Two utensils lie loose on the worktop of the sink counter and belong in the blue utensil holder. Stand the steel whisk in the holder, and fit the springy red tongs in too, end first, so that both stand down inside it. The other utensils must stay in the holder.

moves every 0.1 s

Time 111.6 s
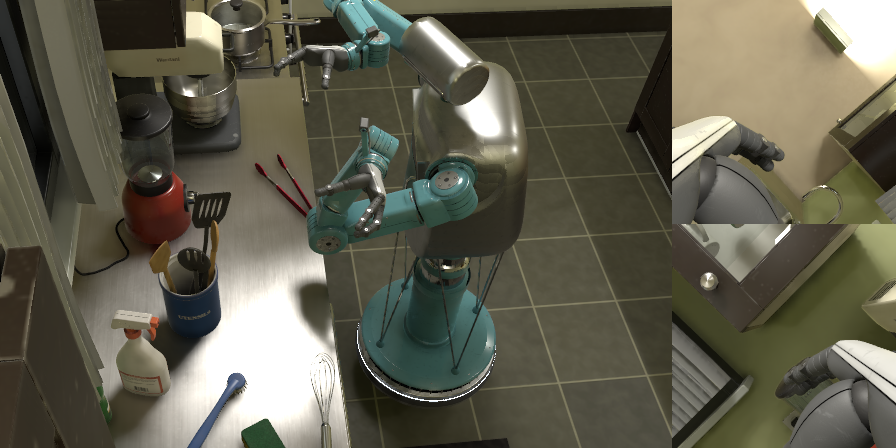C549 R495786610460500408408496540096t515488623i521606624m504606625e521801711 L517784508424496436436500577096t515512623i521394624m504394625e512856556

hold
L497500497500501498500t500494501i500506501m500506500
L493499492499502496500t500489501i500511501m500512500
L486499483498504492500t500492501i500507501m500512500
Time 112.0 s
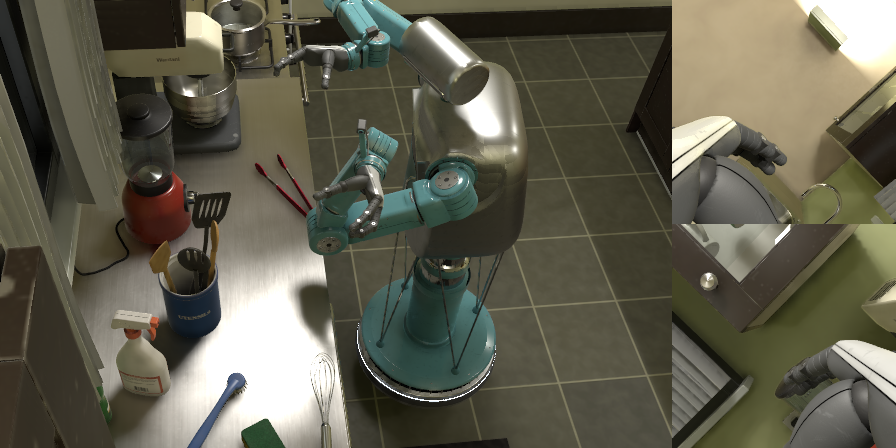C549 R495786610460500408408496540096t515488623i521606624m504606625e521801711 L514784506422499437437504578087t515504624i521403626m504402625e512855555

L479499475497506488500t500494500i500505500m500505500e503501479
L473500467496508484500t500498500i500501500e506501470
L470502462495509481500t500488501i500508501m500502500e508501468
L470504460493511480500t500498500i500501500m500502500e509501470
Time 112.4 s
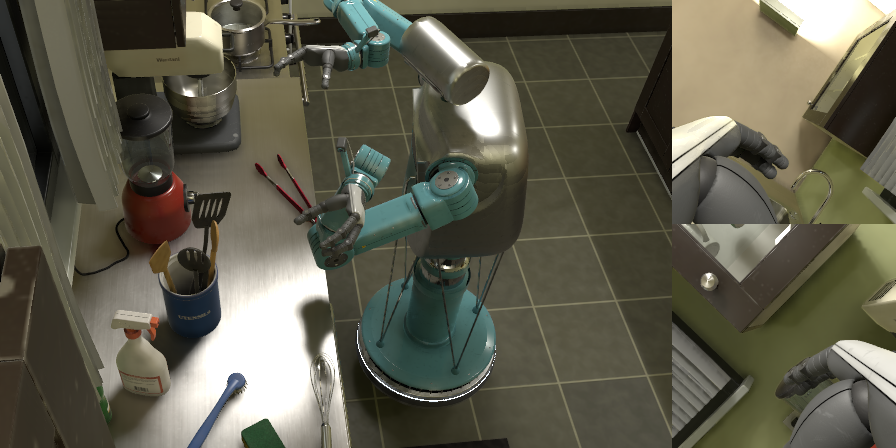C549 R495786610460500408408496540096t515488623i521606624m504606625e521801711 L503785492417515446450522584075t515497625i521408626m504406625e514855545

L472507461492511479500t500492501i500504501m500503500e510502471
L476511463492511479500t500504499i500499499m500501500e512503472
L480514466492511479500e514505472
L484516468491511480500
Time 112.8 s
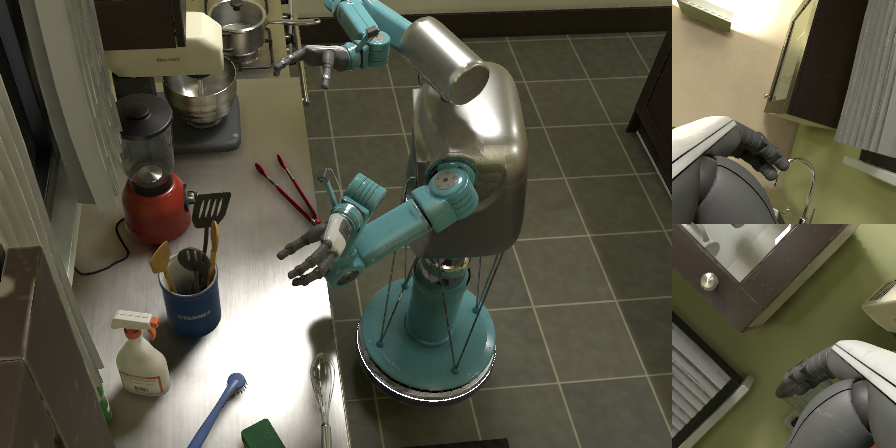C549 R495786610460500408408496540096t515488623i521606624m504606625e521801711 L493791477417535457474544586076t515498624i521408625m504407625e519856533

L487519470490511480500t500502500i500499500
L491522473489511480500
L495524476489510481500
L499527479489510481500
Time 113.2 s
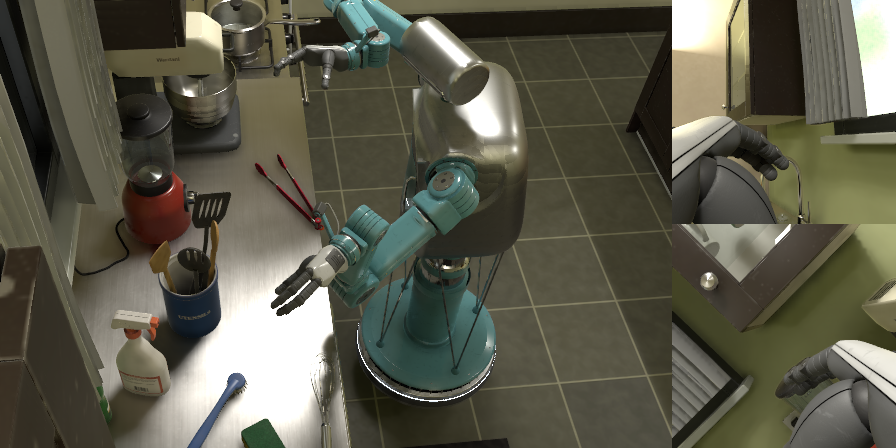C549 R495786610460500408408496540096t515488623i521606624m504606625e521801711 L490801466423553463503560580077t515499624i521407626m504407625e527860523

L501529481489510481500
L504531484488510481500
L507533488488510481500e529517484
L510535492488510481500e532519485
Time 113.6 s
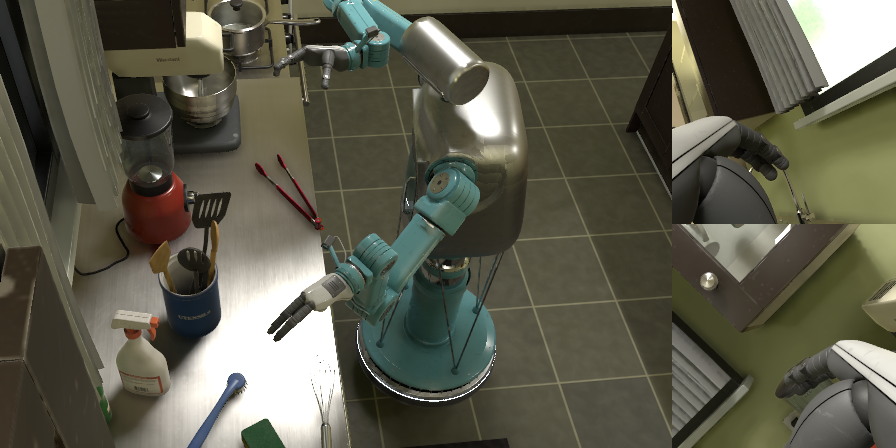C549 R495786610460500408408496540096t515488623i521606624m504606625e521801711 L492815460435566463532568566077t515499624i521407626m504407625e538867515

L513536495488510481500
L515538499488510481500
L517539503488510481500
L518541508488509481500
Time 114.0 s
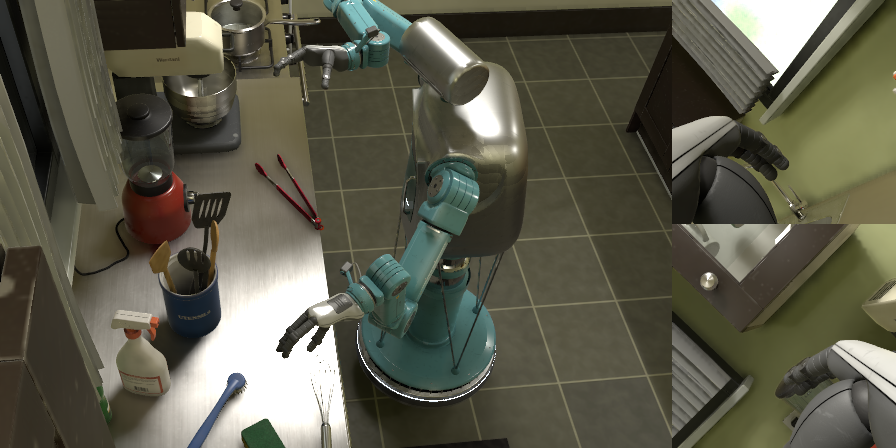C549 R495786610460500408408496540096t515488623i521606624m504606625e521801711 L500832460449575458559566547077t515499624i521407626m504407625e551876513

L519542512488509481500
L520543518488509481500
L520543522488509481500
L519544527488509480500
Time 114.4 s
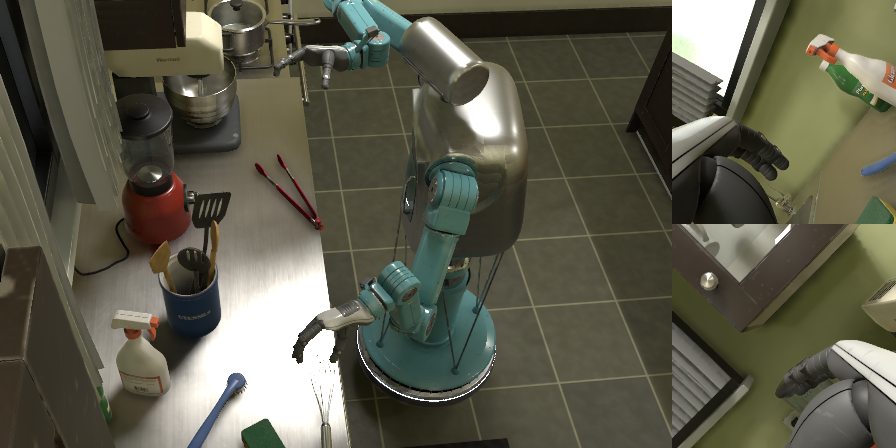C549 R495786610460500408408496540096t515488623i521606624m504606625e521801711 L509851468465579450581553526077t515499624i521407626m504407625e564887518

L518544532489508480500
L516540533490507483500
L513535530492506485500
L509527524494504488500
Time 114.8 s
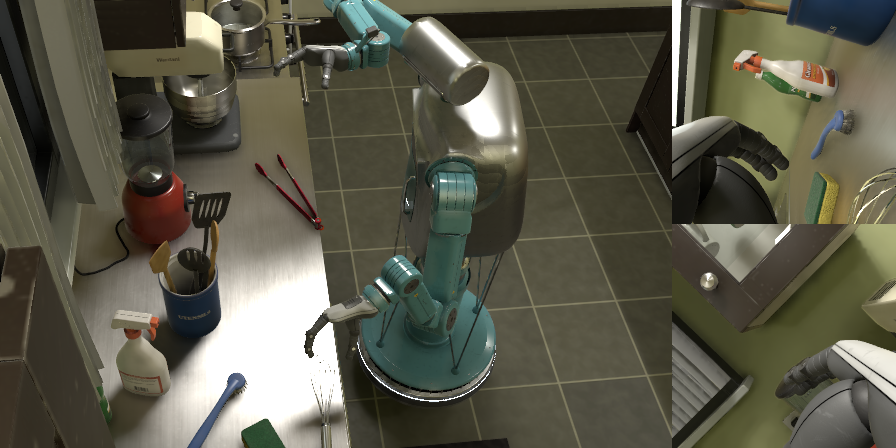C549 R495786610460500408408496540096t515488623i521606624m504606625e521801711 L516867480479578441593534511077t515499624i521407626m504407625e579896527

L506519517496503492500
L503510510499502496500
L501504504
hold
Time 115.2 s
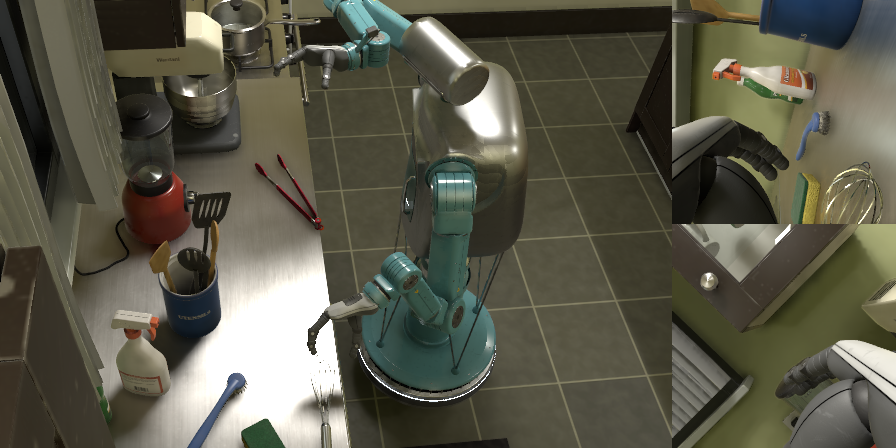C549 R495786610460500408408496540096t515488623i521606624m504606625e521801711 L517870484481578440595529509077t515499624i521407626m504407625e583898530

L500500500500500500500
hold
L499504498e498502504
L497511495t500489501i500507501m500504500e501504509
L495520492t500498500i500502500m500503500
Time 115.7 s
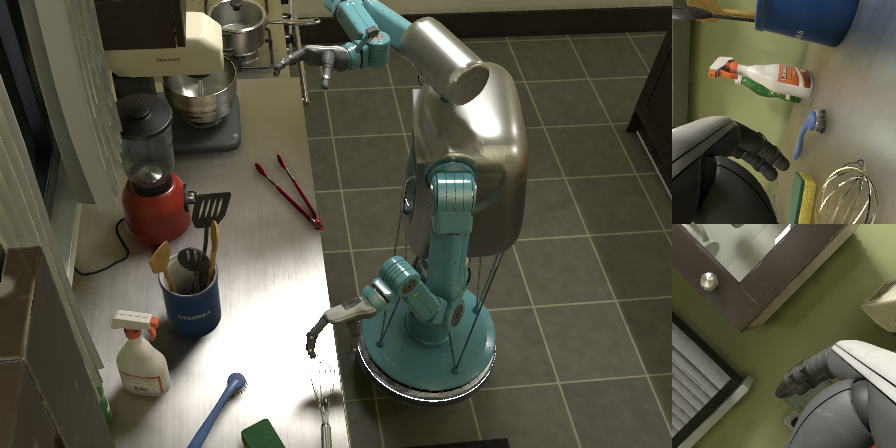C549 R495786610460500408408496540096t515488623i521606624m504606625e521801711 L516873483481578440595529509071t515495625i521410626m504409625e583899532

L493528489t500492500i500504500m500503500
L493530489500500499500t501480498i500513499m500507499
L494526490t500500499i500499500m500501500
L496519492t500506500i500497500
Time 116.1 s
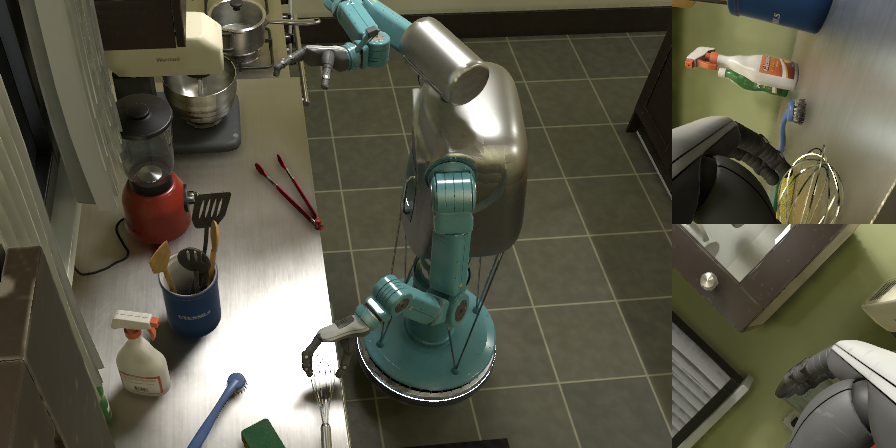C549 R495787610460500408408496540096t515488623i521606624m504606625e521801711 L513885478482578440595528509056t515486624i521416626m504413625e587901538

L497513495
L498507497
hold
hold
hold
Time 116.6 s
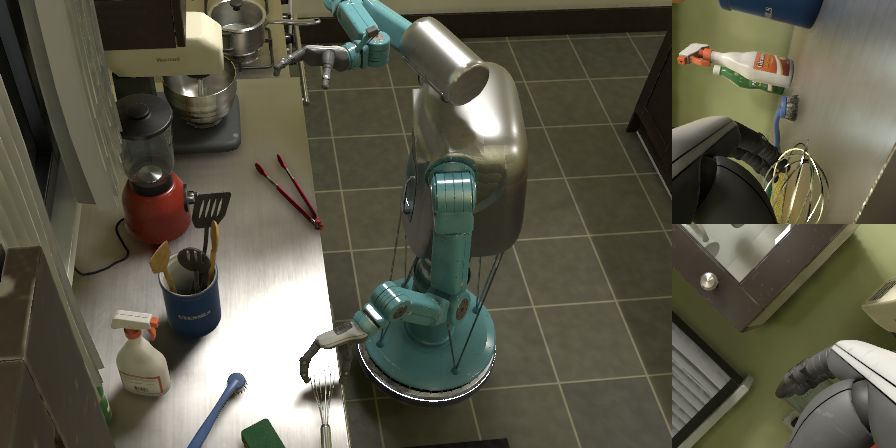C549 R495786610460500408408496540096t515488623i521606624m504606625e521801711 L513888477482578440595529509069t515495625i521411626m504411625e588901539

L499500501500500501500t500499500i500501500m500503500
Lt500497500i500503500m500505500
L499500500m500505500
Lt500497500i500503500m500505500
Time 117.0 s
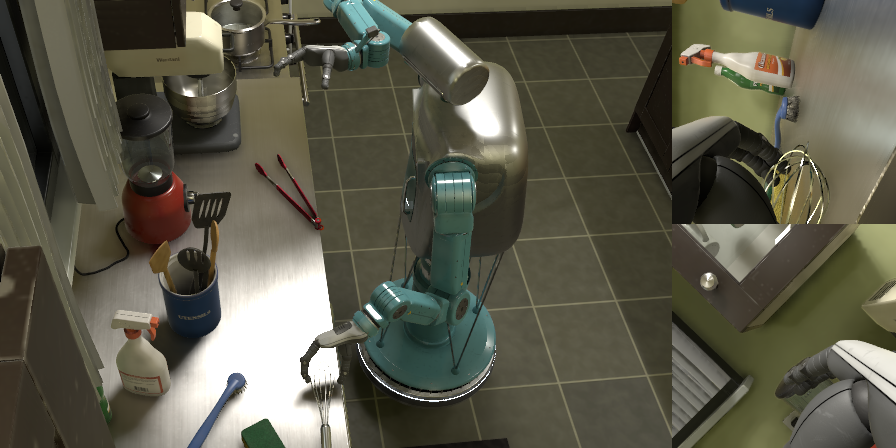C549 R495786610460500408408496540096t515488623i521606624m504606625e521801711 L512888477482578440595529509063t515493625i521414626m504416625e588902539

Lt500497500i500503500m500505500
Lt500497500i500503500m500505500
Lt500497500i500503500m500505500
Lt500497500i500504500m500505500
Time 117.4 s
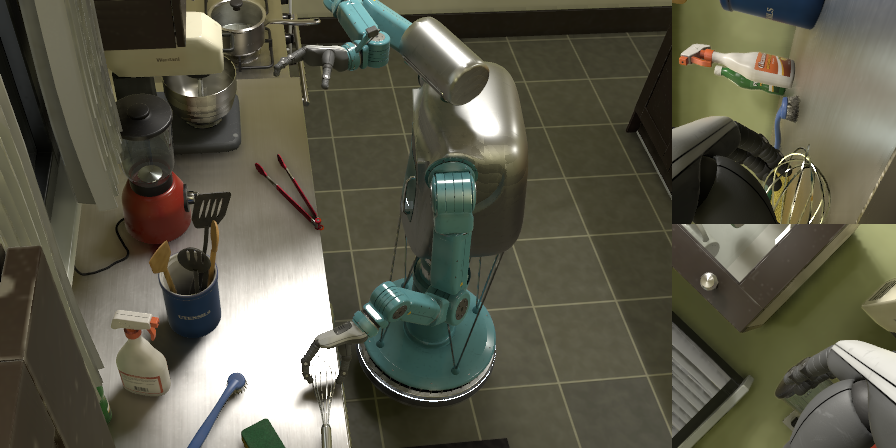C549 R495786610460500408408496540096t515488623i521606624m504606625e521801711 L512888477482578440595529509056t515490625i521417626m504422625e588902539

Lt500497500i500504500m500505500
Lt500497500i500504500m500505500
Lt500501500i500505500m500500499
Li500505500m500499500
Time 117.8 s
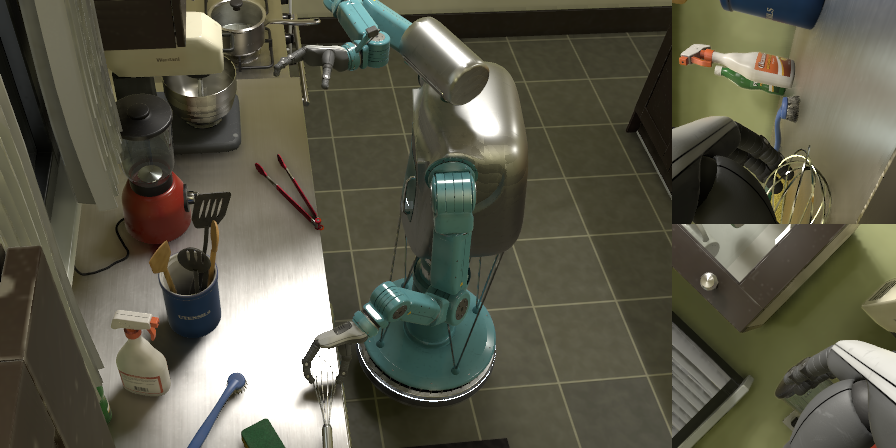C549 R495786610460500408408496540096t515488623i521606624m504606625e521801711 L512888477482578440595529509052t515490625i521422626m504424625e588902539

Li500506500
L500499500499500500500t500496500i500502500m500502500
L499494500497498500500t500492499i500502499m500503499
L498487499494495499500
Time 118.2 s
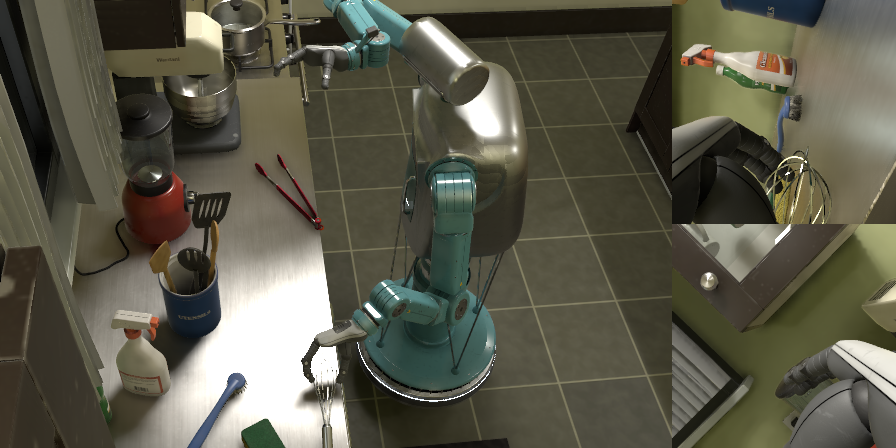C549 R495786610460500408408496540096t515488623i521606624m504606625e521801711 L512886477483576437595529510051t515489625i521423626m504424625e587902539

L496475498490492497500i500503499m500503499
L495465497486489496500i500504500m500503500e474497492
L494459496483486495500
L494458495482485494500
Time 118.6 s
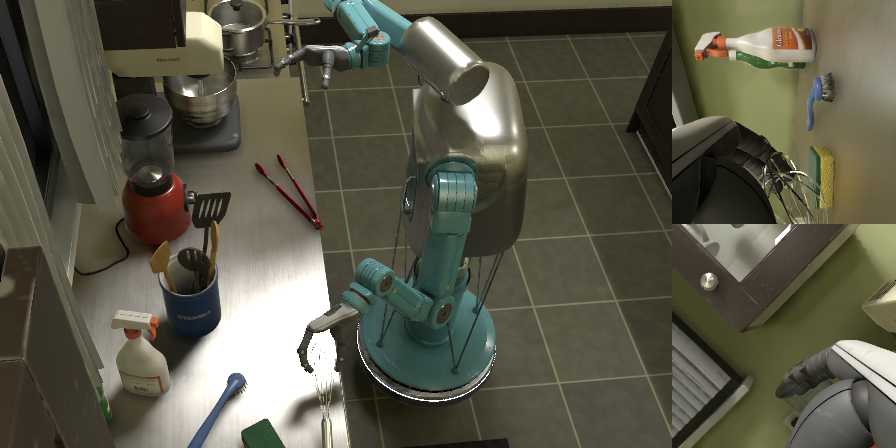C549 R495786610460499408408496540096t515488623i521606624m504606625e521801711 L511871475500561421594526520050t515489624i521423626m504424626e577900536

L493459493482486493500
L494461491482486492500
L495463491482487490500
L495466491482487489500
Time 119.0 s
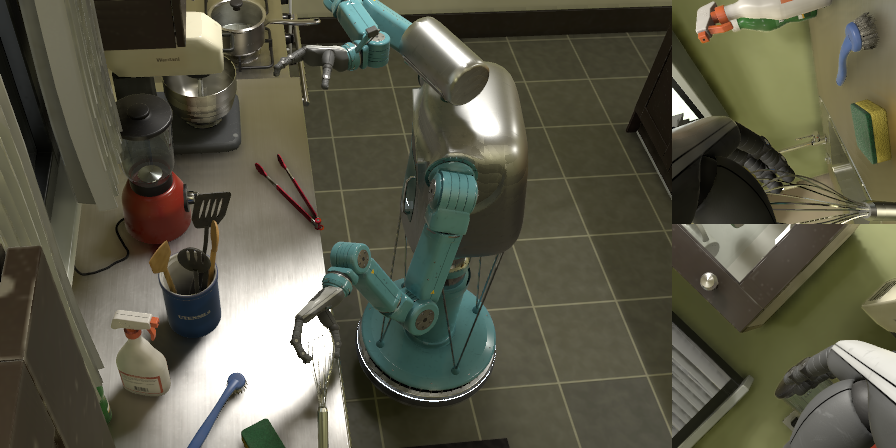C549 R495786610460500408408496540096t515488623i521606624m504606625e521801711 L509853471523538410592521533049t515488624i521424626m504424626e566894527

L495470490482489488500
L495475490484491488500
L497482493488493491500
L498489496492495494500
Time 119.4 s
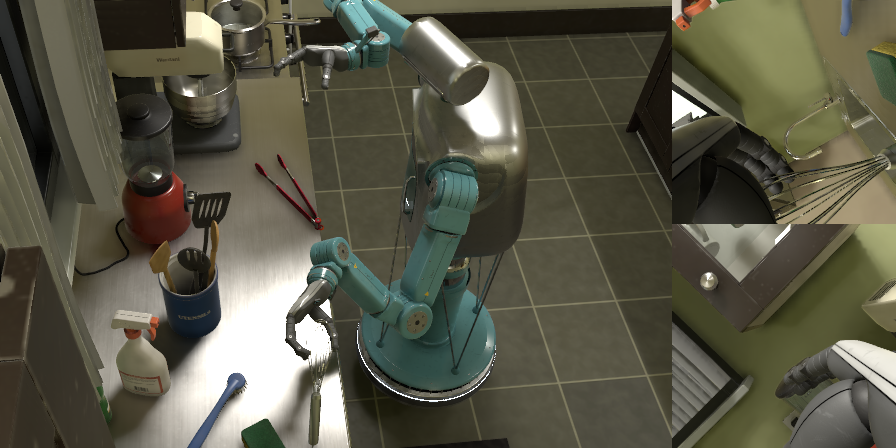C549 R495787610460500408408496540096t515488623i521606624m504606625e521801711 L508843467539514409590515541049t515488624i521425626m504424626e561888520

L499495498496498497500
hold
hold
L500499500t500491500i500503499m500505498
L500498500t501479497i499511497m500509497
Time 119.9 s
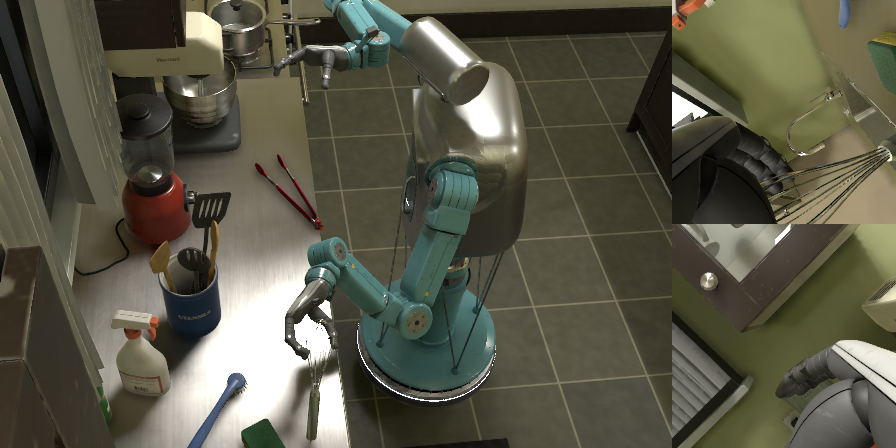C549 R495786610460500408408496540096t515488623i521606624m504606625e521801711 L508842467540512409590514542049t515488624i521425625m504424626e561887519

L500492500t502466493i499520495m500514496
L500485500t503461489i499522494m500515495
L499473501501501502500t503460489i499524494m501517495
L498461502502501503500m501517495
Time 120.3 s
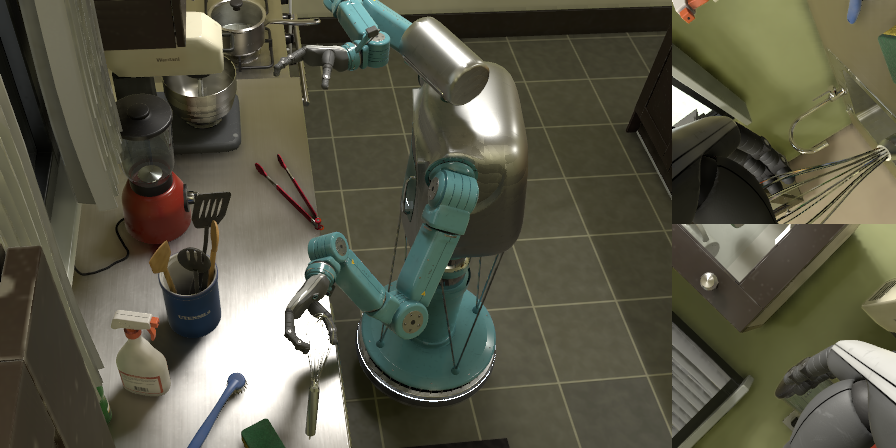C549 R495786610460500408408496540096t515488623i521606624m504606625e521801711 L508836467540513409590514541045t516486624i521426625m504425625e556884518

L496449503503501505500
L495442504504502506500t503460488i500524493
L493439505505503508500
L492438507505503508500
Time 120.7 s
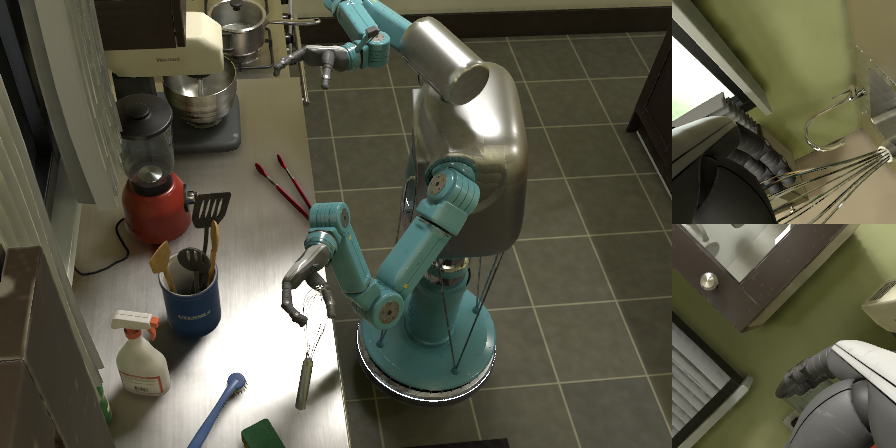C549 R495786610460499408408496540096t515488623i521606624m504606625e521801711 L505813469536522409589520540045t515486624i522427625m504426625e539868515

L490439509505503508500
L489440510505503508500
L487441512506504508500
L485441515506504508500
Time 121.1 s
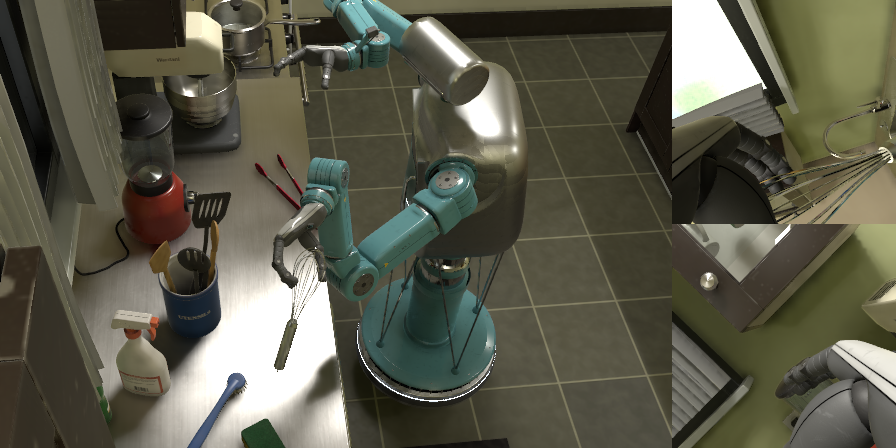C549 R495786610460499408408496540096t515488623i521606624m504606625e521801711 L500788473529533410589526538045t515486624i522427625m504426625e524844518

L482443518505504508500
L479446520505505508500
L476449523505506507500
L473452526505507506500
